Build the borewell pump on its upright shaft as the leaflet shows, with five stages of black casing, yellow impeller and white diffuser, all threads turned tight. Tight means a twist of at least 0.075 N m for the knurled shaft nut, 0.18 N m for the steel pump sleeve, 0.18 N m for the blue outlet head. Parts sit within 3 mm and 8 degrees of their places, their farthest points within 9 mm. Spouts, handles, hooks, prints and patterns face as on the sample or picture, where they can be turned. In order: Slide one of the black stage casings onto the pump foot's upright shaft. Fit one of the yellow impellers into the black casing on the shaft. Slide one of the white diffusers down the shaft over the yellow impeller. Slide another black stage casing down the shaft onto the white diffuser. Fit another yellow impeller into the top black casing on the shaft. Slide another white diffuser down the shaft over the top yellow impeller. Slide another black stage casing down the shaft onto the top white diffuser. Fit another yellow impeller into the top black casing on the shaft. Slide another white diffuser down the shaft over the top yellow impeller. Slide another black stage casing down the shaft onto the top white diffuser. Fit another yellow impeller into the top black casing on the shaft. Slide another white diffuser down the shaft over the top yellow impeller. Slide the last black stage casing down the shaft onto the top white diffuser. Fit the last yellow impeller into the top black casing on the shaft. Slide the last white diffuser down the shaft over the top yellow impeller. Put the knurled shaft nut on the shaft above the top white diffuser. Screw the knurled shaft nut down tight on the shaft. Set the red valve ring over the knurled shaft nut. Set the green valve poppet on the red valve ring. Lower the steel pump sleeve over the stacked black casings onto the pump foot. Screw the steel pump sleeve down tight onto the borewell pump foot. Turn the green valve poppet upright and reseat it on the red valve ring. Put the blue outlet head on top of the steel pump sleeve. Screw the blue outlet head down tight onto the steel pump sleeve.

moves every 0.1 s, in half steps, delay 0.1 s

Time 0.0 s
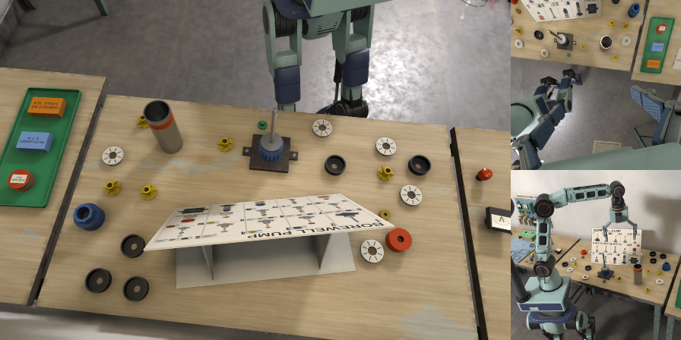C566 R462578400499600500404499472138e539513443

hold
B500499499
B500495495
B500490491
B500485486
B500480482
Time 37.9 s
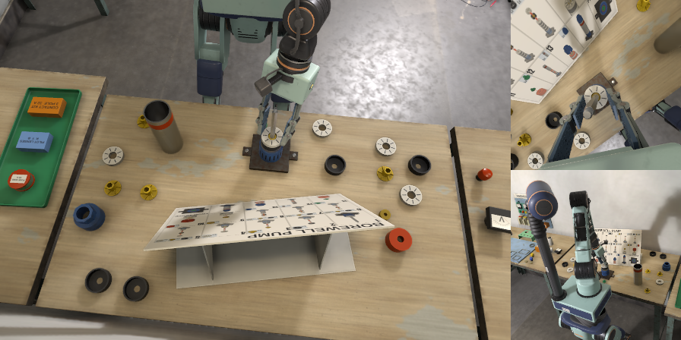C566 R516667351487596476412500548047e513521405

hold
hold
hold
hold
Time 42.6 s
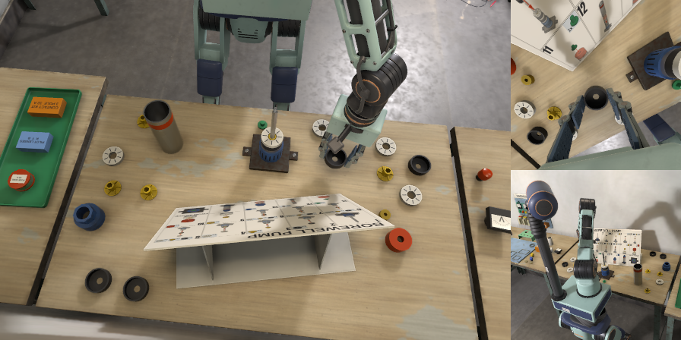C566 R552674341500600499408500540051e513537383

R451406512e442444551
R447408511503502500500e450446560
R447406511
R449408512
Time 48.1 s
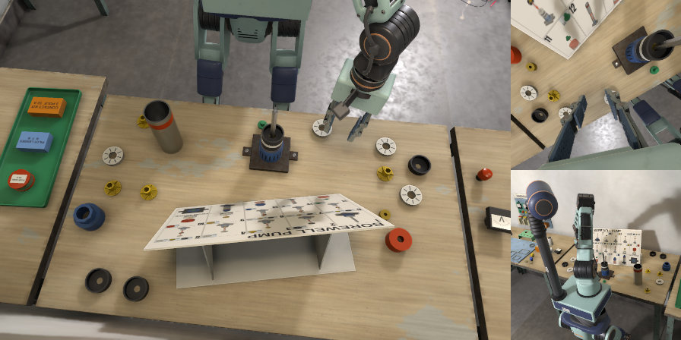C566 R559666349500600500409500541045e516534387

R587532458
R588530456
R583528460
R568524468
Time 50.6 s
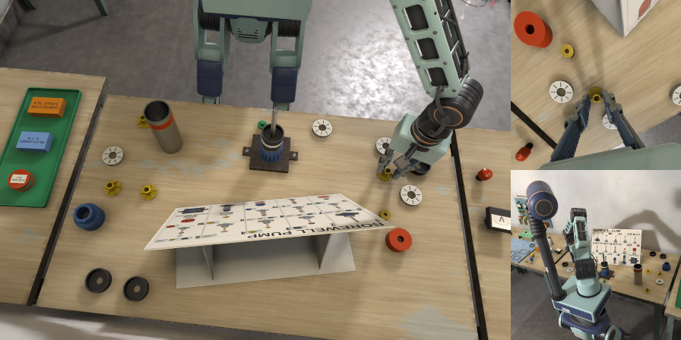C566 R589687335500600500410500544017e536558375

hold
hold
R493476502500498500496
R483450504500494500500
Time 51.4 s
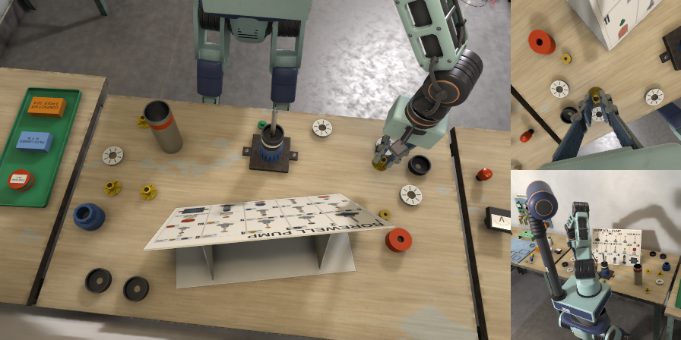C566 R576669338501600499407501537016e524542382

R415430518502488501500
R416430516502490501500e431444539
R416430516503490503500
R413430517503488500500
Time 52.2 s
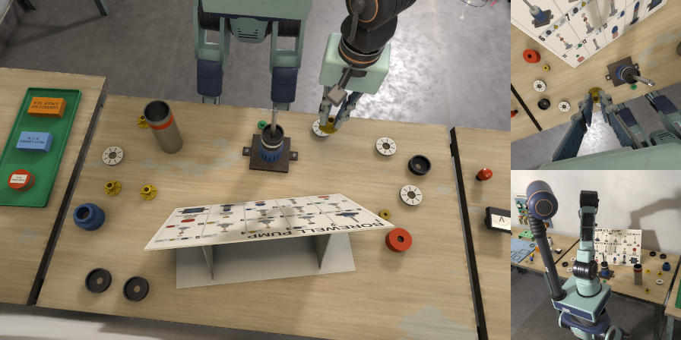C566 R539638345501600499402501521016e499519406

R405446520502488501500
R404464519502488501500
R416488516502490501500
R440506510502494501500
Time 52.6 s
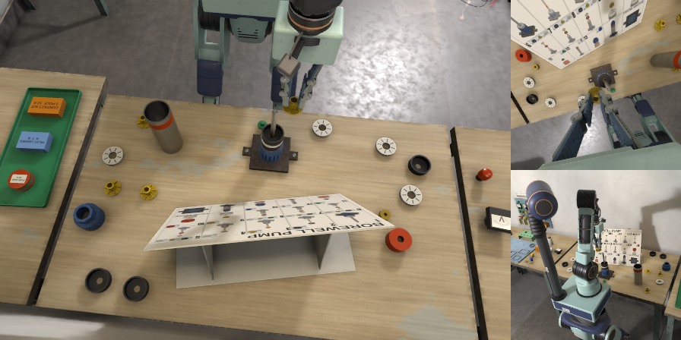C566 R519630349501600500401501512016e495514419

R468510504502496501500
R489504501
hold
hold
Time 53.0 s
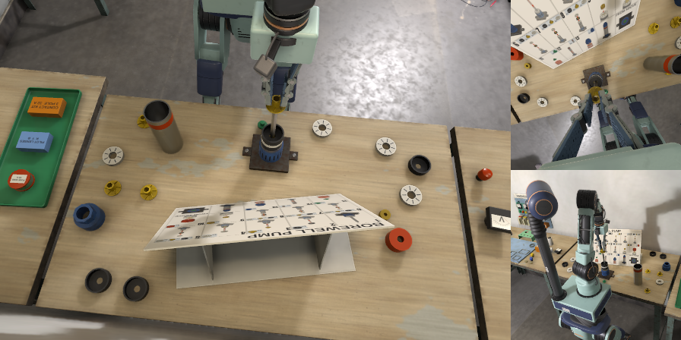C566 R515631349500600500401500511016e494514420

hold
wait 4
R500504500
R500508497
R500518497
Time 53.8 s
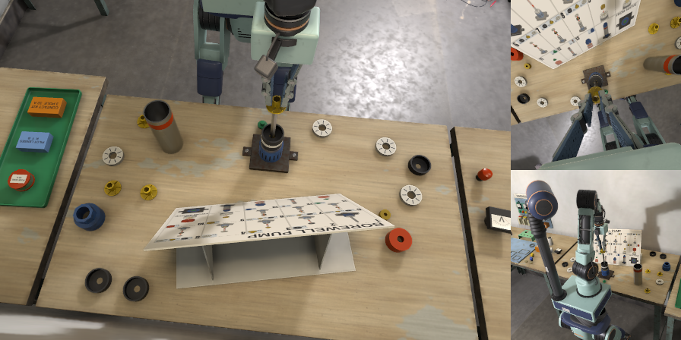C566 R515632349500600500401500511016e494514419

R500526500
R499536502
R500542500
R500560500
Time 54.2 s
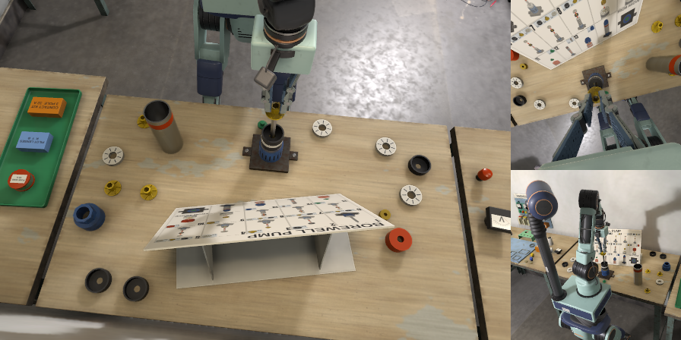C566 R515640349500600501401500511016e493516414

R500576500
R500582500
R500580500
R500558500e493522461
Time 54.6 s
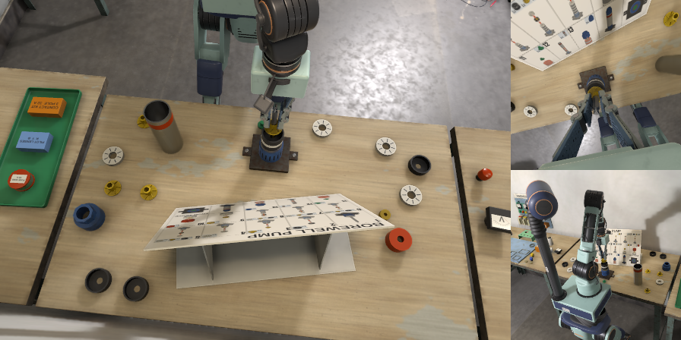C566 R515657349500600501401500511016e492521402

R500536500e495516475
R500516500e499506489
Re501502498
R500500500499500502500
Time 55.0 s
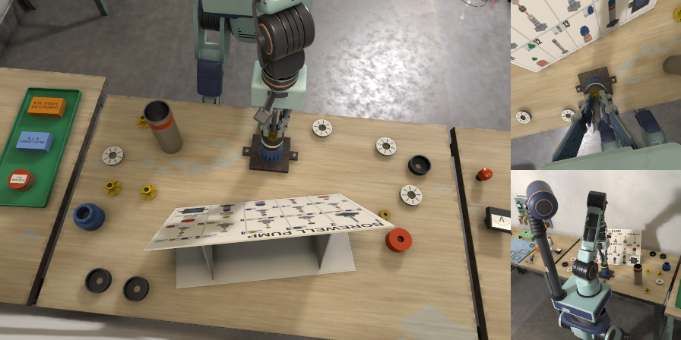C566 R515662349500600500401500511016e491524399

hold
hold
R500500500500500500516
hold
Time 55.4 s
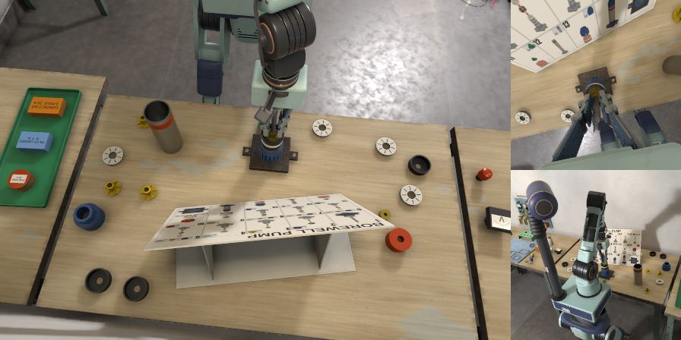C566 R515662349500600500401500511017e491524399

hold
hold
hold
hold
R501478506
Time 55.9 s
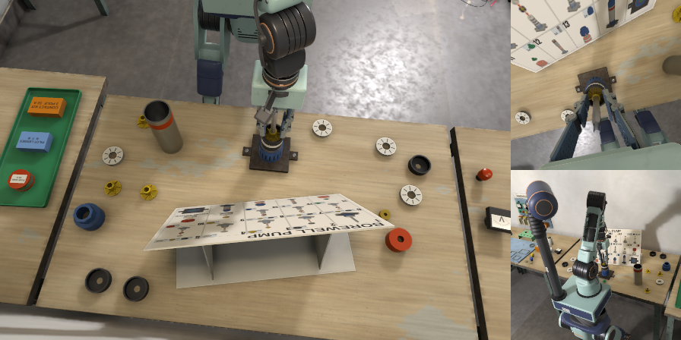C566 R515662349500600500401500511032e491524399

R503458518500500500540
R508454543500500500540
R518470559501498498540
R542502556500496500534
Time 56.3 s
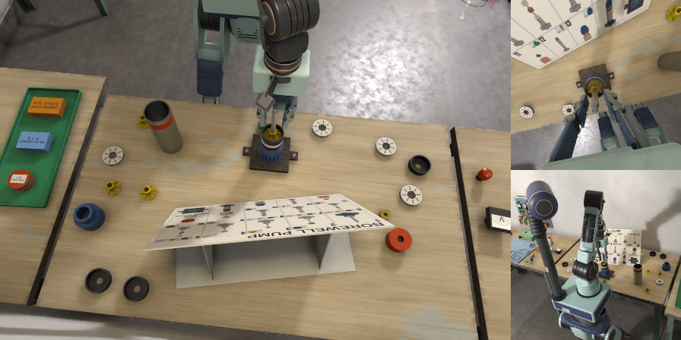C566 R516654355500600500401500510047e493518410

R567534545500494500500
R582556529502494501500
R587564520502494501500
R588568516501494498500
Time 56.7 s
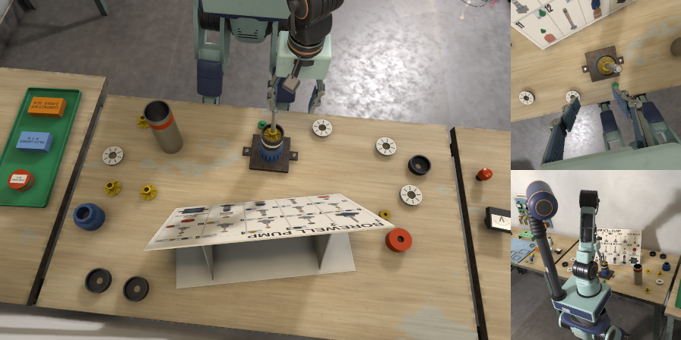C566 R531662364499600500400499506075e502521403

R585566516500494497500
R568554512498496499500
R552540509
R527520505498498499500
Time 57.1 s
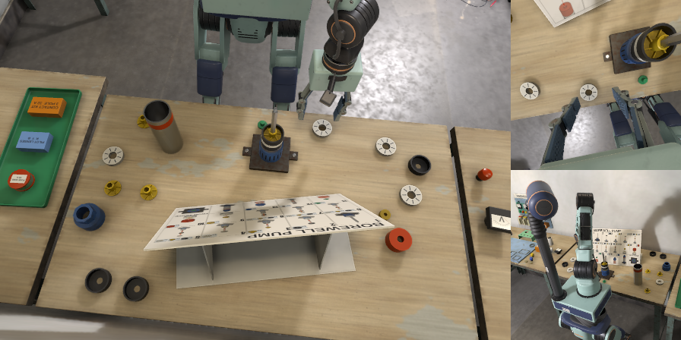C566 R548675367500600500400500503075e515529393

hold
hold
hold
hold
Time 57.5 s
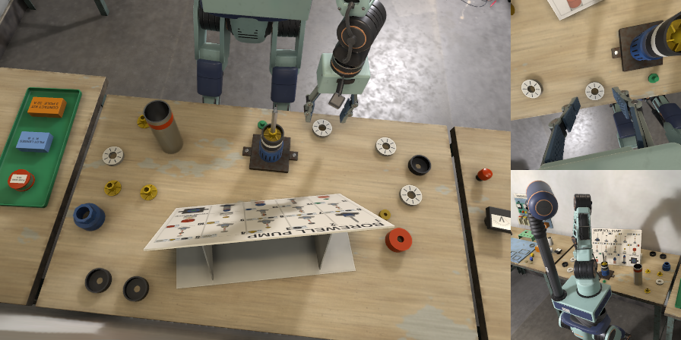C566 R550676368500600500400500502075e515529393

hold
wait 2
R502518501500494500491
R504536501500486500500
R504550501502482501500
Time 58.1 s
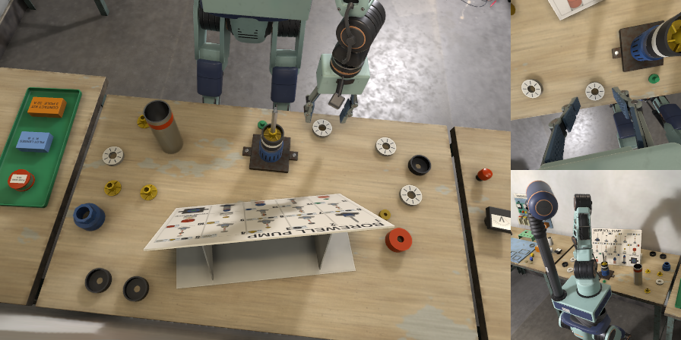C566 R550679368500600500400500499068e517532391

R504552501500484500500
R502542501500484500500
R502528501500484500500
R500512500
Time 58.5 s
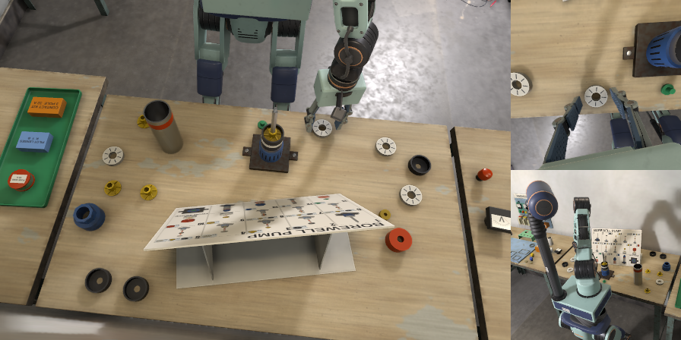C566 R551689368500600500401500486066e522538385

hold
hold
R500500500500500500478
hold
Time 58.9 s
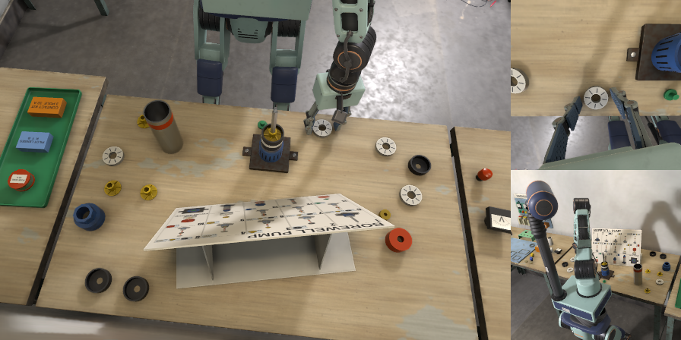C566 R551689368500600500401500484066e522538385

hold
hold
hold
hold
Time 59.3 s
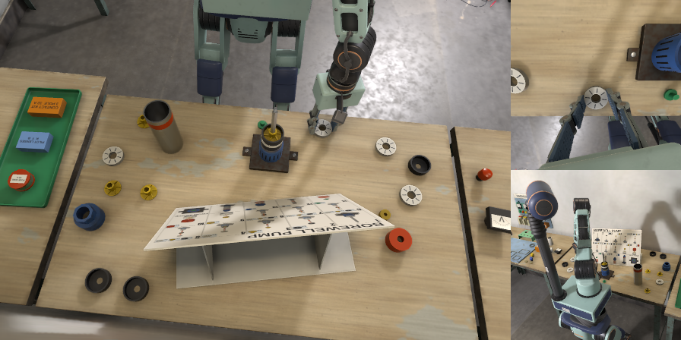C566 R551690368500600500401500484047e522538385

R500500500500500500496
hold
hold
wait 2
R497478500e481484507
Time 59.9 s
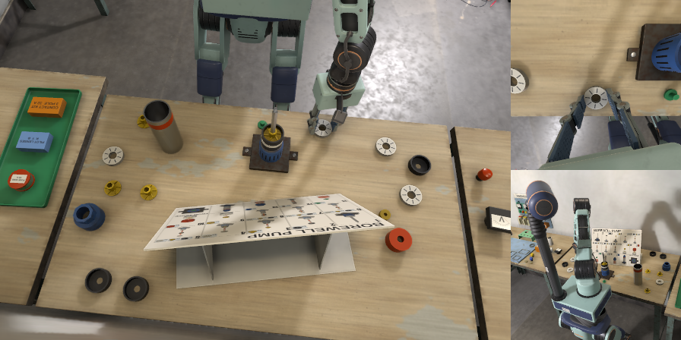C566 R551690368500600500401500484047e522538385

R494452498500502500500e461468519
R484426492500506500500e442454532
R472410484500506500500e429448545
R463406482501506498500
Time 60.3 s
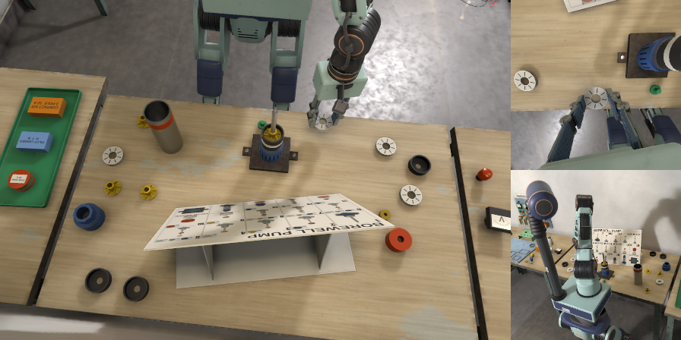C566 R547675366500600499401500487047e511529392

R458408481503506500500
R458408478502506501500
R457406477502508501500
R457406477501508498500
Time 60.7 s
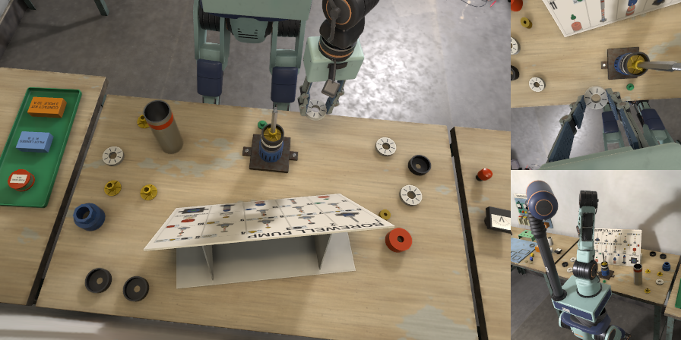C566 R538654362500600500400500492047e499519407

R458408476501506498500
R454408475502506501500
R449416474502506501500
R442440467500506500500
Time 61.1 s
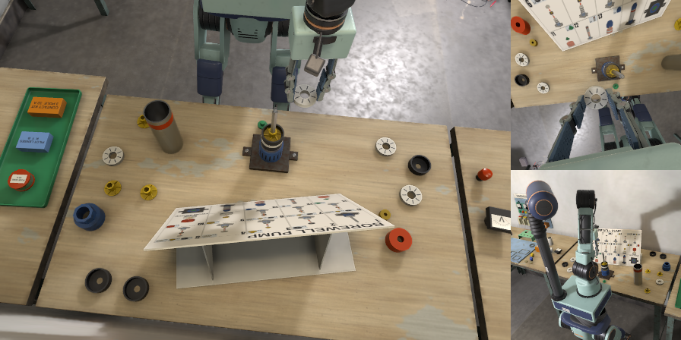C566 R528635356500600500400500496047e496514421

R436470465500506500500
R443504468500506500500
R457522477500504500500
R476520488
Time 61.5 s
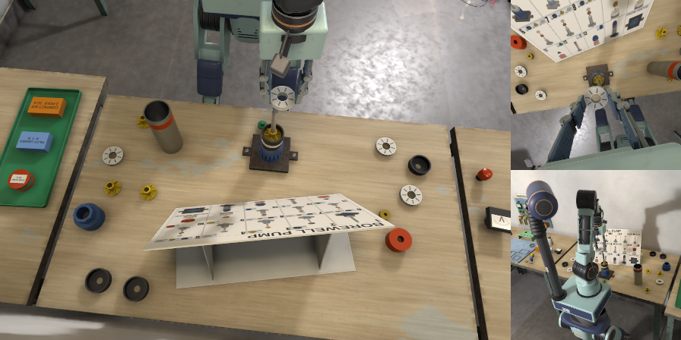C566 R516634350501600500400501500047e493514419

hold
hold
hold
hold
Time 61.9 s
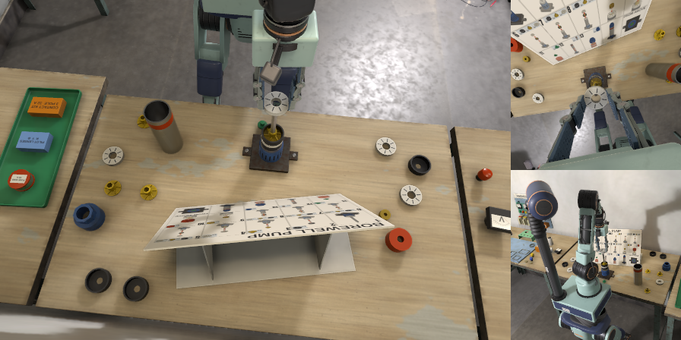C566 R515634349500600500400500500047e493515418

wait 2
R501524498
R501552498
R500580497
R498592499499500502500e484528435
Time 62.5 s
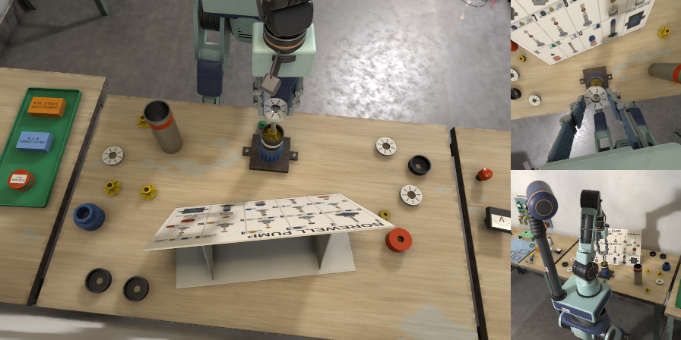C566 R515645349500600500400500500047e491517411

R499584502
R500564500500498500500
R502538501500484500500
R500524500500470500500
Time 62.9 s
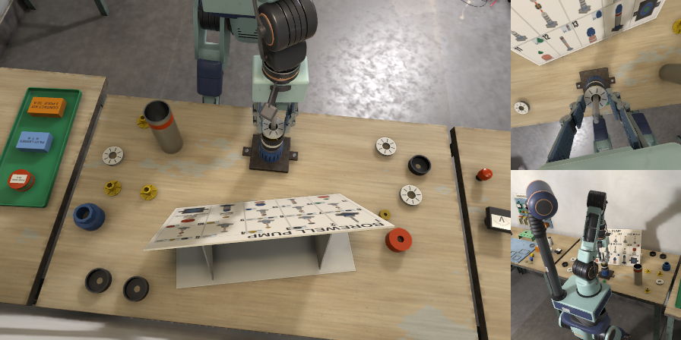C566 R515659349500600501400500495047e489523400

R500514500498464499500
R500512500498464499500
R500506500500476500500
hold
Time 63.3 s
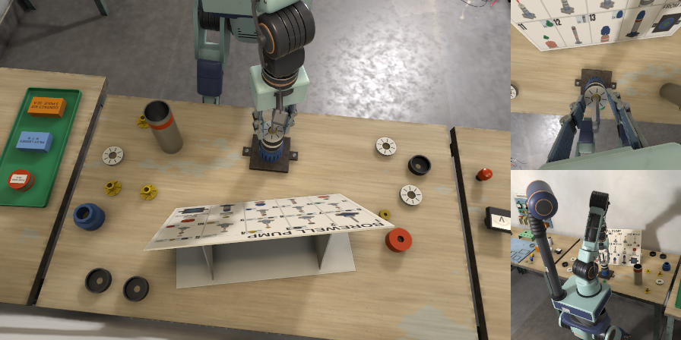C566 R515662349500600500404500472047e488524398

hold
hold
R500500500500500500516
hold
hold
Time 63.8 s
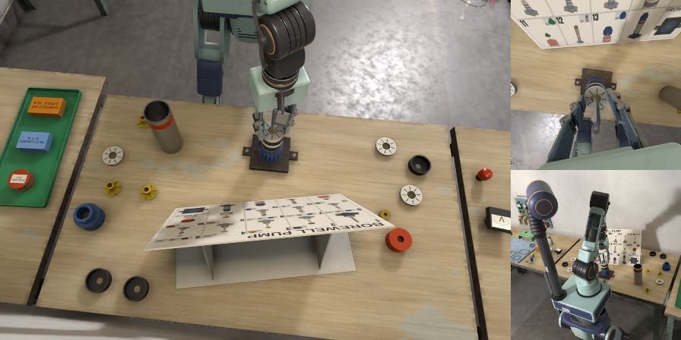C566 R515662349500600500404500472052e488524398

hold
hold
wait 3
R501480496
R504460485500500500512
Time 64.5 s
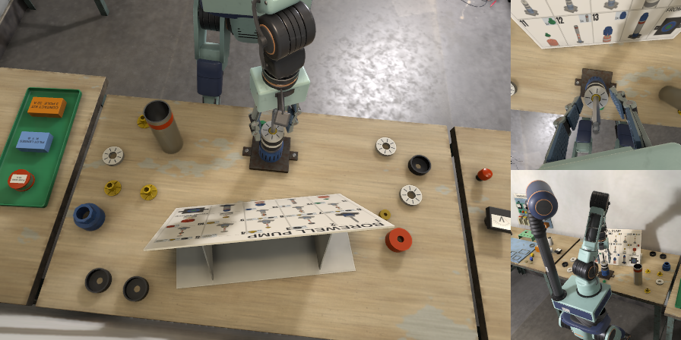C566 R515661349500600500404500472063e488524399

R512454466500502500500
R525464448
R552482450500502500500
R575502466500502500500
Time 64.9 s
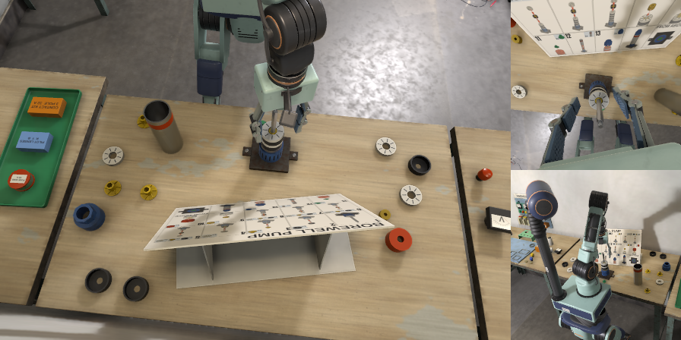C566 R519653341500600500404500473075e489524398

R594516484
R599524496500502500500
R602528502e548528464
R602528502497504500500e551530467
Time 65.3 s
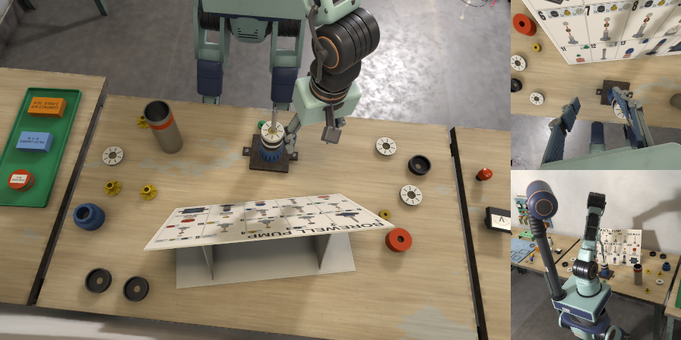C566 R539656338500600501403500474075e499530389

R602528502
R600528502498502499500
R598530504
R598528504498502499500
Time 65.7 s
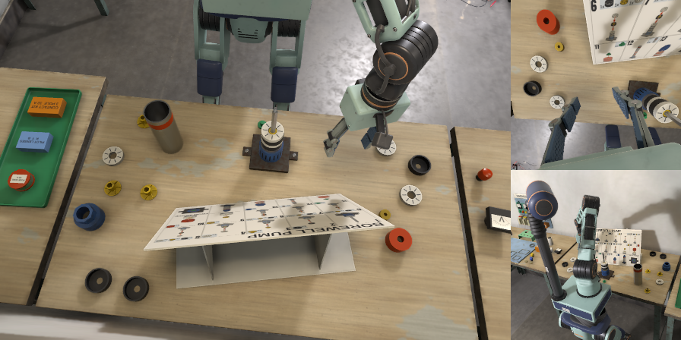C566 R562663339499600500403500476075e513538382

R600528502
R600528502498502499500
R600528502500504500500
R600528505
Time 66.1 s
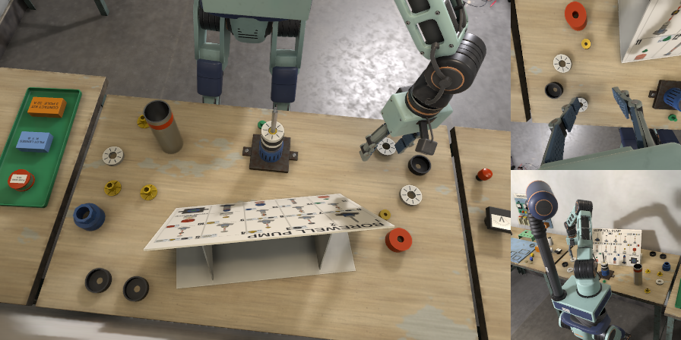C566 R583669339499600500402499478075e528548379

R598528504498502499500
R597528502
R578522503498502499500e548550496
R557516503
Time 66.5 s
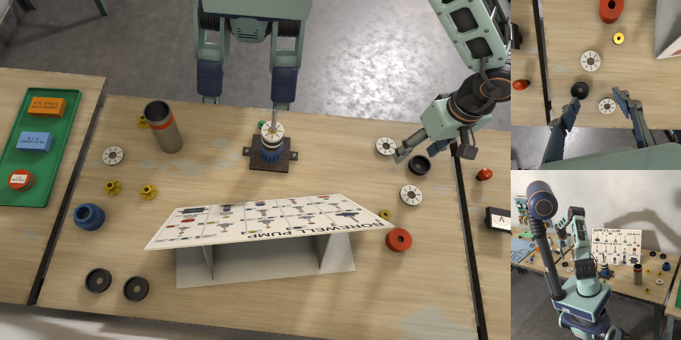C566 R604675340499600500402499479075e542560378

R528508500
R510502500
hold
hold
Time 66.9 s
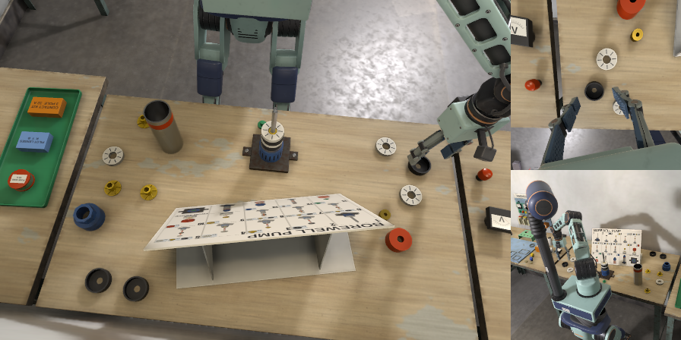C566 R610676340499600500402499480075e544562378

hold
hold
hold
R503516500500500500490
R504532501
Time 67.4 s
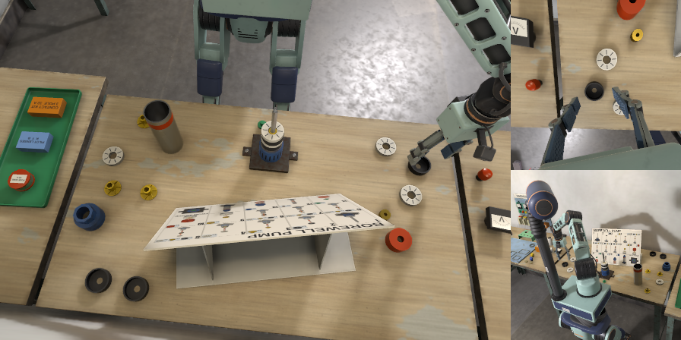C566 R610677340500600500402500480074e544563377

R504546501
R504548501
R503542503
R502528501
